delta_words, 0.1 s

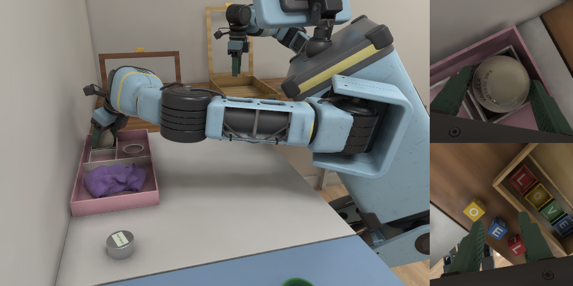R 86 290 1236, 0 100 0, 29 0 96, 40. L -335 411 878, -44 87 22, 43 -1 90, 67. Base. Camera 452, 0 44 90, 100 -1 0

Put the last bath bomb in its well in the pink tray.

R right 0 L right 2 up 10 near 1 open 8 B500500500
